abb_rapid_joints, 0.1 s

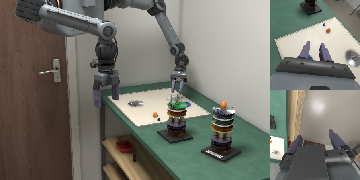R joints 103 47 -117 107 -71 3 149, 464 -266 309, 0 0 -100, 0 -100 0, 94. L joints 28 80 -90 76 -2 49 -146, 309 485 114, 31 -70 -64, -92 -40 0, 34. Torso joints 731. Base. Camera 1518 -1387 893, -59 73 -33, 78 63 0
T_ROB_R: MoveAbsJ [102.6,46.7,-116.5,106.9,-71.1,3.3,148.8], vmax, fine, tool0;
T_ROB_R: g_MoveTo 94.0;
T_ROB_L: MoveAbsJ [27.8,80.2,-90.2,76.3,-2.1,48.7,-146.0], vmax, fine, tool0;
T_ROB_L: g_MoveTo 34.5;
Set_torso [731.5];
Set_base [0.0,0.0,0.0];

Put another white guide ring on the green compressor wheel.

T_ROB_L: MoveAbsJ [17.9,79.3,-88.3,69.9,11.9,51.7,-137.6], vmax, fine, tool0;
Set_base [0.1,-0.1,0.0];
